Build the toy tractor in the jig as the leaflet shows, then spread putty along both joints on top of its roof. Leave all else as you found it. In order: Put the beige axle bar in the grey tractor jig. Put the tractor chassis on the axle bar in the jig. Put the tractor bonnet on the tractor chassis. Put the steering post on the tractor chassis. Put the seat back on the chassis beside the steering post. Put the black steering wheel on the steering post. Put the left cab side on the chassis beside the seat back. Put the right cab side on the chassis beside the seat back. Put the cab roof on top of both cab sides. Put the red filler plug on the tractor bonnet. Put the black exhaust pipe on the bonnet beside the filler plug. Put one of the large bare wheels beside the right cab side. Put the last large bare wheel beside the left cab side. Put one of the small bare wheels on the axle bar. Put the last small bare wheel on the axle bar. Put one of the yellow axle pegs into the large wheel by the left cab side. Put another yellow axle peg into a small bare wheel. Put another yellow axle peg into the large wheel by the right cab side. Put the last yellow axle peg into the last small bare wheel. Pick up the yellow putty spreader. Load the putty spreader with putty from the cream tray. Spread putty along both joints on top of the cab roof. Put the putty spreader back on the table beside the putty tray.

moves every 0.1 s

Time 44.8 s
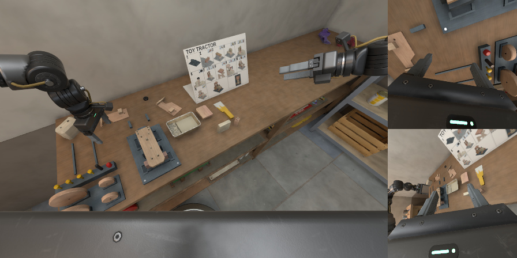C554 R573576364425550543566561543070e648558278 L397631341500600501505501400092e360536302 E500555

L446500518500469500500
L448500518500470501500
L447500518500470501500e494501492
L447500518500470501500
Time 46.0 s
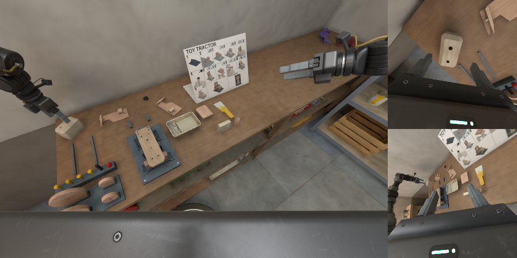C554 R573576364425551543566561543070e648558278 L338634361500600500594500466092e363546307 E500555

L492522504
L497517502
L500509501500500500500
hold
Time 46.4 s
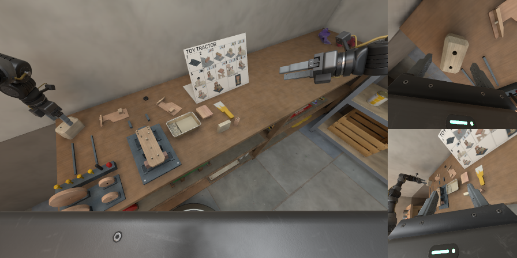C554 R573576364425551543566561543070e649558278 L336640362500600500595500468092e365552309 E500555

hold
hold
hold
L501511500
L501521500500501500500
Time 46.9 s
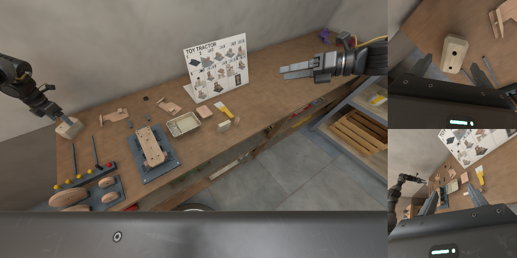C554 R573576364425550543566561543070e649558278 L336641362500600500595500468092e365552310 E500555

L501527499
L500525500
L500519500
L500512500
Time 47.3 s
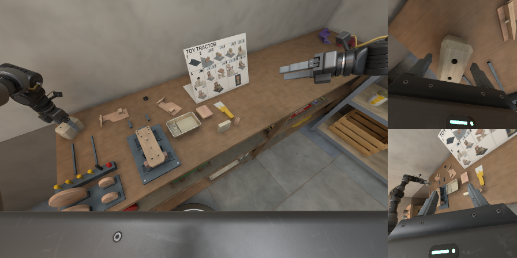C554 R573576364425551543566561543070e649558278 L337651362500600500594500467092e367559311 E500555

L500505500
hold
L500500500
L500500500500500500460
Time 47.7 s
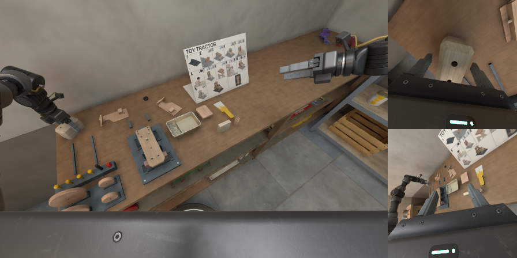C554 R573576364425551543566561543070e648558278 L337652362500600500594500467092e368560311 E500555

L500500500500500500460
L500500500500500500460
L500500499500500500467
hold
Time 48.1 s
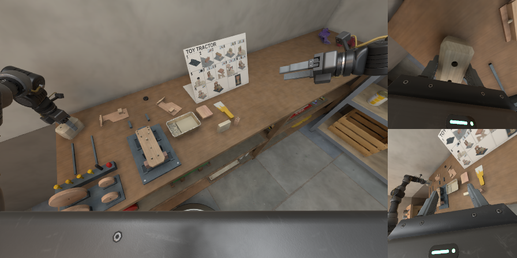C554 R573576364425551543566561543070e648558278 L337652362500600500594500467059e368560311 E500555

hold
L500499500
L500493500
L500485500
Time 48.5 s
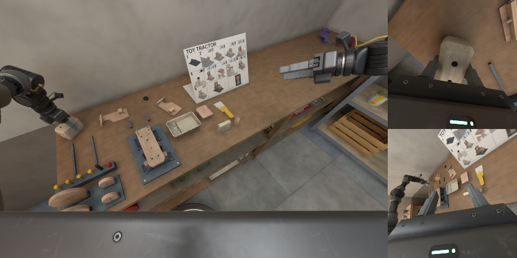C554 R573576364425551543566561543070e649558278 L337651362500600500594500467059e367560311 E500555

L500477500
L500474500
L500474500
L501478500
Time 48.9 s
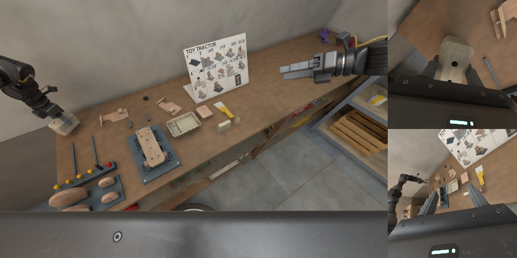C554 R573576364425551543566561543070e649558278 L337642362500600500594500467059e365553310 E500555

L501487499
L500495500
hold
L500499500
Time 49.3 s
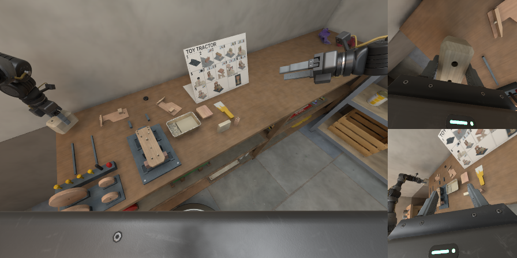C554 R573576364425551543566561543070e649558278 L337640362500600500594500467059e365551309 E500555

hold
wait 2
B500500501
B500500510
B500500527
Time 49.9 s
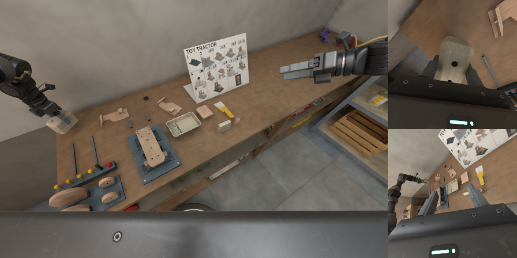C554 R573576364425550543566561543070e648558278 L337639362500600500594500467059e365551309 E500555

R498500500 L498499498 B500500546
B500500559
R496499500 L497500498 B500500565
B500500561
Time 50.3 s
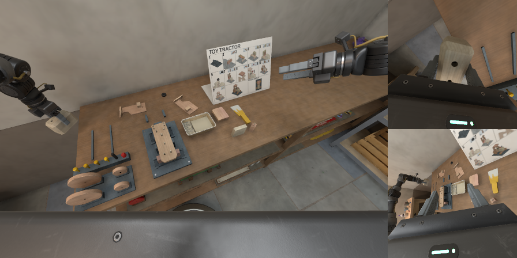C554 R573576364425551543566561543070e649558278 L336640361500600500594500467059e365551309 E500555

B500500551
R503500499 B500500534
L503497501500500501500 B500500516
R504500499 L503498502
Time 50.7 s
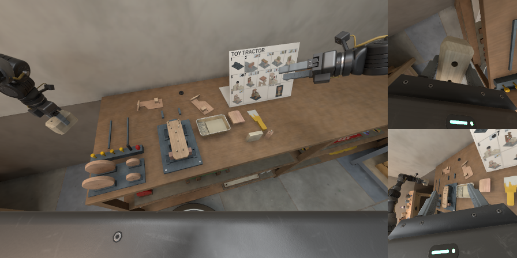C554 R573576364425551543566561543070e649558278 L336640362500600500594500467059e365551309 E500555

hold
hold
hold
hold
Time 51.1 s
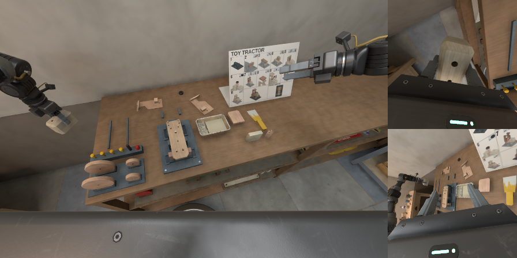C554 R573576364425551543566561543070e648558278 L337639362499600500594501467059e365551309 E500555

L501493495500503500500
L504485489501506501500
L512477479503509500500
L522472471505511499500
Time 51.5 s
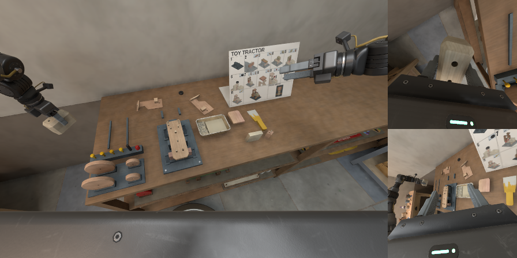C554 R573576364425551543566561543070e649558278 L338636359498600501593502462059e358546301 E500555

L537474468507509497500
L550480470509505495500
L559487474509501493500
L562491478508498492500
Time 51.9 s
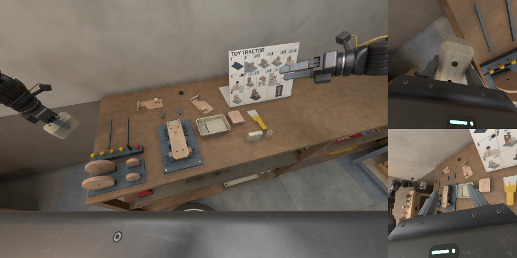C554 R573576364425550543566561543070e649558278 L353627348503599512588503453059e345543279 E500555

L564494481506495491500
L564496483504493490500
L565497485503492489500
L566498487501492489500
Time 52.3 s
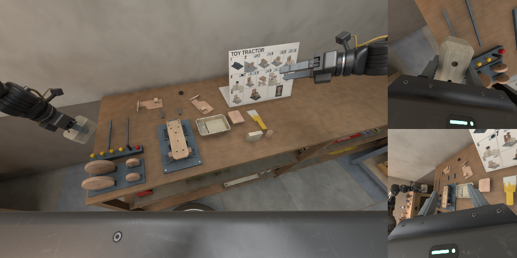C554 R573576364425551543566561543070e649558278 L381625339514597521592495461059e342546273 E500555

L567498489499491489500
L567498490497490490500
L566498491496489491500
L567498492494489491500e519493539
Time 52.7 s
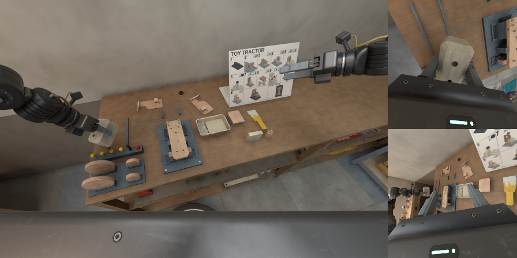C554 R573576364425551543566561543070e649558278 L408624335524595522595482474059e346546282 E500555

L566497493492489492500e527490546
L565496495491489494500e534489551
L566497495490489496500e544491556
L566497496489489498500e551489557
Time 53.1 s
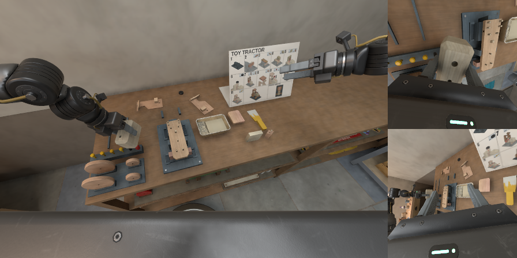C554 R573576364425551543566561543070e649558278 L434623333529595515596472492059e359541302 E500555

L563498496489489501500e559487555
L562498496489488504500
L562499495490488508500
L561500495492488512500e593481544
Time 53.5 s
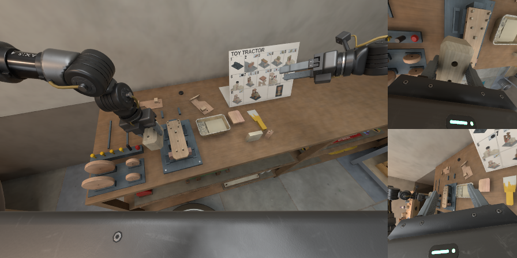C554 R573576364425551543566561543070e649558278 L459623331522597505597478511059e386536323 E500555

L556503495494490515500e598481534
L548504495496491515500e593485521
L532507496498494511500
L518509497500497507500
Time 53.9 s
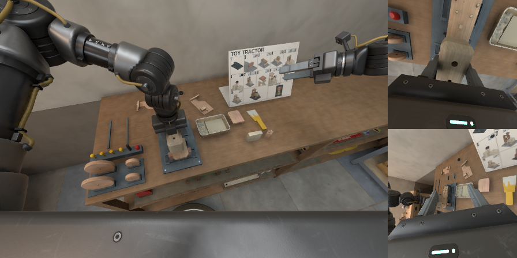C554 R573576364425550543566561543070e648558278 L478625329502600500597498524059e420531333 E500555

L505512499500499503500
L500512499
L499508500
hold
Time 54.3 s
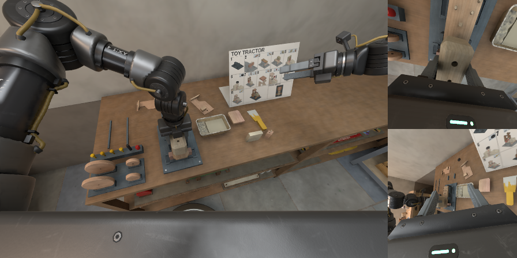C554 R573576364425551543566561543070e649558278 L480630329499600500597501525059e426534334 E500555

hold
hold
hold
hold
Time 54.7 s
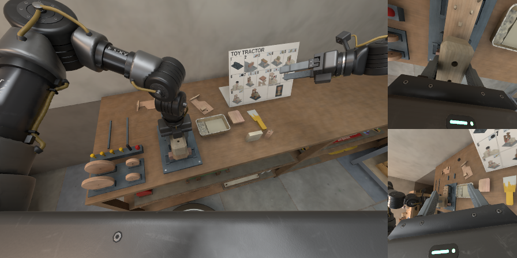C554 R573576364425550543566561543070e648558278 L480630329499600500597501525059e426534334 E500555

hold
L500501500
L500502500
L499504500501499500500
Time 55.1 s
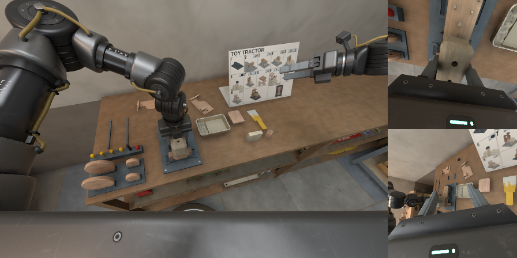C554 R573576364425551543566561543070e648558278 L480630329499600500597501525059e426535334 E500555

L500504500
L500505499
L500505499
L500506499
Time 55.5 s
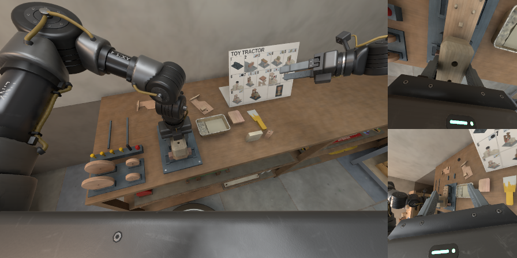C554 R573576364425551543566561543070e648558278 L480633329500600501597500526059e426537335 E500555

L500506500
L500505500
L500505500
L500505500
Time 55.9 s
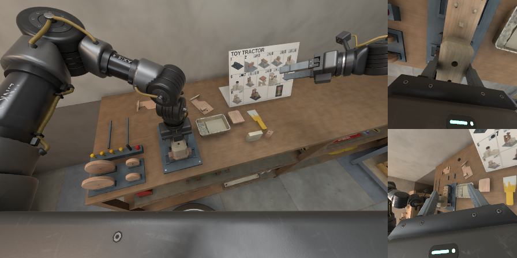C554 R573576364425550543566561543070e649558278 L480635329500600500597500526059e426538335 E500555

L500506500500500501500
L500499500500500500500
hold
hold
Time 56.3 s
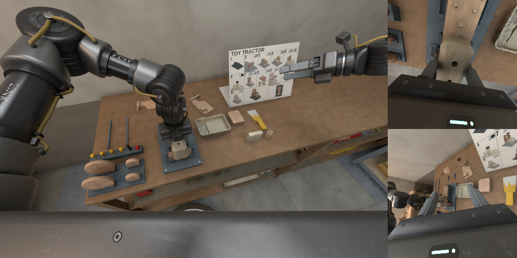C554 R573576364425551543566561543070e648558278 L480634329500600500597500526059e426538335 E500555

hold
hold
hold
R501503500497502501483 L499500500500500501512
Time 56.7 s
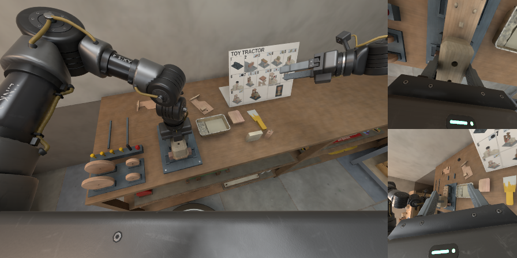C554 R573576364425551543566561543070e648558278 L480634329500600500597500526059e426538335 E500555

R502507499493505502500 L499499500
R504513497487509503500 L500494500
R504518496482512505500 L500486500
R505522496479515506500 L500475500
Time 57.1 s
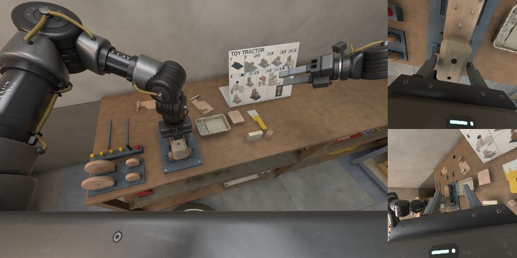C554 R575581363428555542567571521053e649559278 L480631329499600501597501526071e426536335 E500555

R506525495478517506500 L498468500500500499500
R507525495477518506500 L493469504502499497500
R507524495478518507500 L485474509504498493500
R506524496478518506500 L473475516506497488500
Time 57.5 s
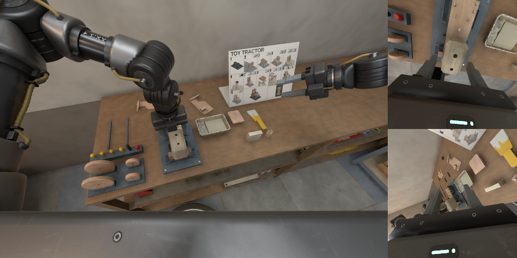C554 R578592361433561542560578481053e648561277 L476619331505600504596494527071e418528332 E500555

R505524495478519506500 L462472523508496484500
R505524495479520506500 L455469526509495481500e405497465
R505523495480520506500 L454468526510495480500
R507524495480521505500 L454465526510494479500
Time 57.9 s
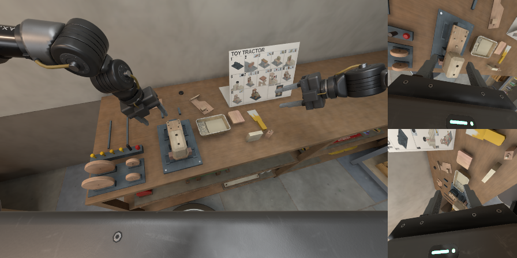C554 R580601359439568540542572444053e649563276 L459606342530594518588465531071e384527320 E500555

R507524495480521505500 L455465526509495479500
R507525496480521506500 L455466527509495479500
R507525496481521506500 L454466528509495479500
R507524496482522505500 L454465527508495478500
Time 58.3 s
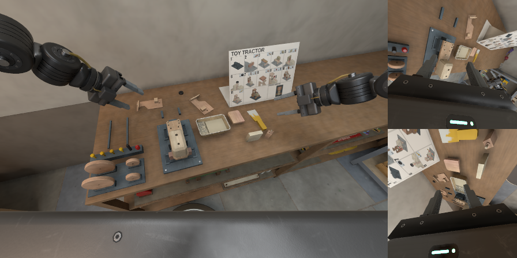C554 R583611358445574538516555418053e649565276 L441592353554578532572438531071e356536296 E500555

R508525495482523505500 L454464527508496478500
R507524495482523505500 L455465525508497479500e475515456
R507525495482523505500 L458468524507497480500
R507524496483524505500 L468475518505497485500
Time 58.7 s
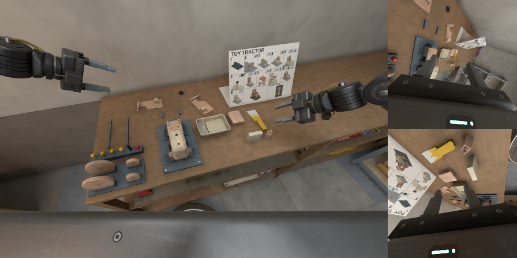C554 R586621356451579536484533407053e648568277 L423579363572556541549417526071e344543278 E500555

R507524495484524504500 L480485512503498490500
R507524495485524504500 L491492506502499495500
R508524495485524504500 L497497502501500498500
R507523496486524504500e498504503
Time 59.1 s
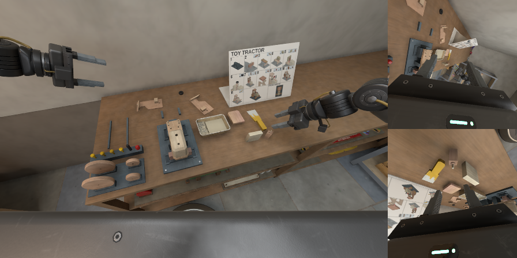C554 R589631354458584534452511413053e647571277 L419576365575550543544414525071e343545275 E500555

R506521496488522503500
R504517497492516502500
R503513498495509501500
R502512499497504501500
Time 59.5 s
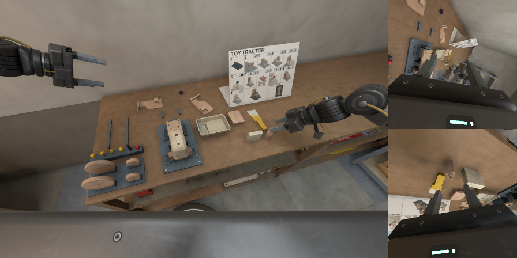C554 R590637353462587533435501424053e647572277 L419576365575551543544414525071e343545275 E500555

R500512499
R500508500500500500500
hold
hold
hold
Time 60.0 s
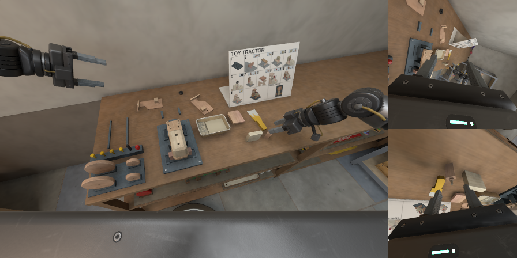C554 R590640353462587532435500424053e646574278 L419576365575551543544414525071e343545275 E500555

R499507499500498500500
R497514500500497500500
R497520500
R499521500
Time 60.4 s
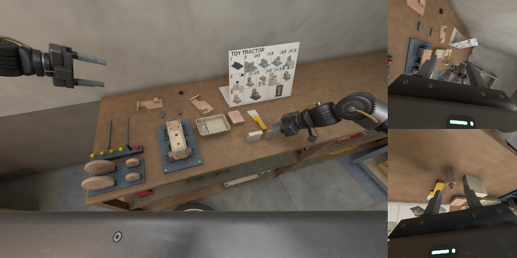C554 R590645353461587531437500422053e645576278 L419576365575551543544414525071e343545275 E500555

R500522499
R500520499
R501516500
R500511500
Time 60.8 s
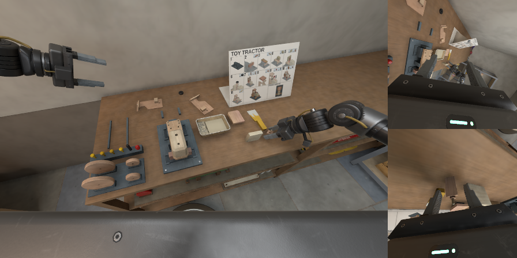C554 R590653353461587531437500422053e644579278 L419576365575551543544414525071e343545275 E500555

R500505500
R500502500500500500460
R500500500500500500460
R500500500500500500460
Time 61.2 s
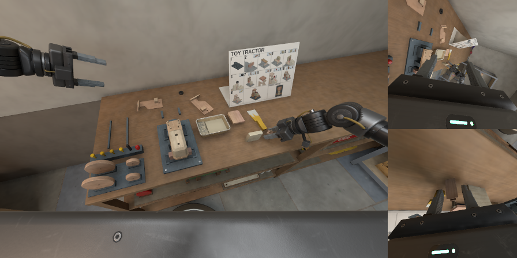C554 R590654353461587531437500422036e644580278 L419576365575551543544414525071e343545275 E500555

R500500500500500500468
hold
hold
R500498500
R500492500
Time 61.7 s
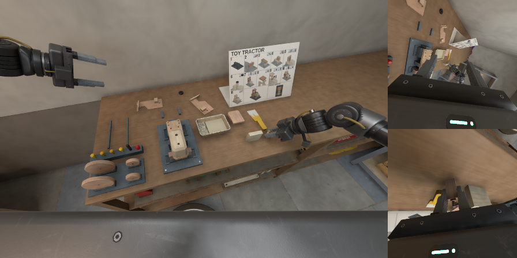C554 R590654353461587531437500422022e644580278 L419576365575551543544414525071e343545275 E500555

R500485500500500501500
R501480499500498503500
R501477499501496506500
R500470501501491512500
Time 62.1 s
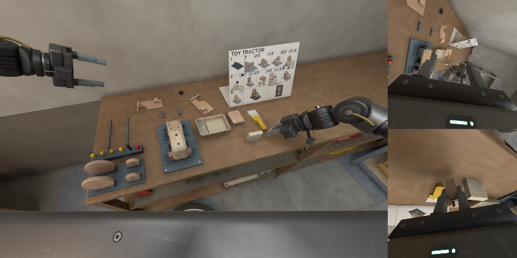C554 R590647353457585531439498421022e646577277 L419576365575551543544414525071e343545275 E500555

R497465502501487518500
R490464505501484523500
R480469507502483525500
R470474510503481525500
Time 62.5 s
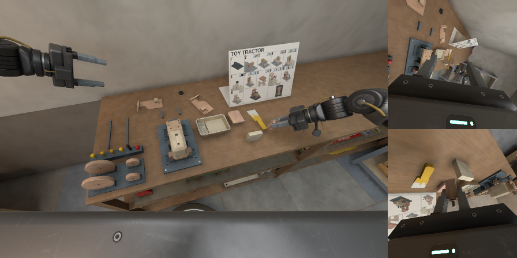C554 R586633354430568521459485410022e645575279 L419576365575551543544414525071e343545275 E500555

R464479511503480524500
R458484512504478522500
R455487511506477519500
R453490510508475515500e453488561
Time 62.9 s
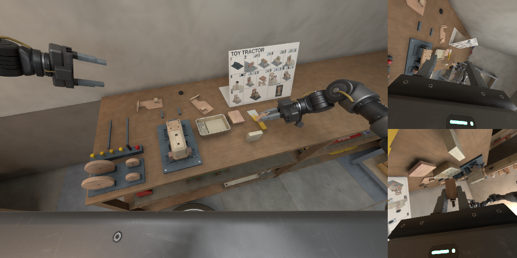C554 R570626359409542499493483402022e633578297 L419576365575551543544414525071e343545275 E500555

R456492507510473511500e445474563 L500500500
R461493503511472506500e441464560
R467493499512472501500e443461549
R474494494513472496500e451460537
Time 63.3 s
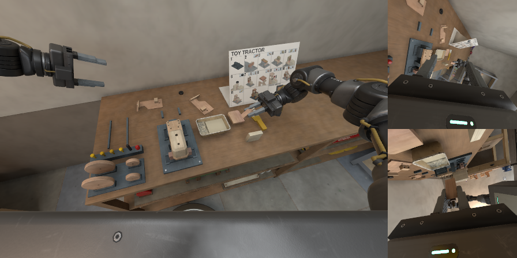C554 R554623361411535470531499405022e611566320 L420576365575551543544414525071e343545275 E500555

R481495490513473493500e457462527
R487495486512474490500e464462519
R490494484512474489500e466461514
R492494482513474488500
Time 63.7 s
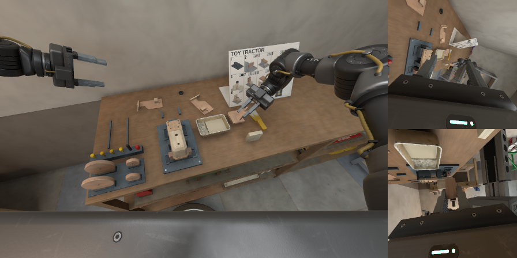C554 R548621356432552448564508424022e596550330 L419576365575551543544414525071e343545275 E500555

R493493481513475487500
R493493478514475486500
R493493477514476485500
R490494476515478487500
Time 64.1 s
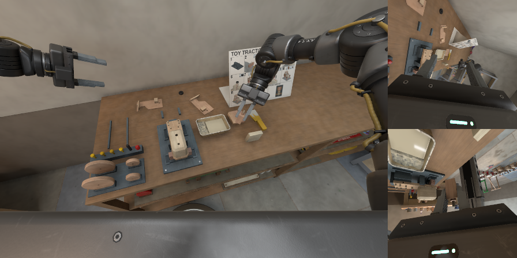C554 R545619349459570442585507448022e588535331 L419576365575551543544414525071e343545275 E500555

R487495477516480488500
R488497481514485492500
R490498488510491495500
R495499494
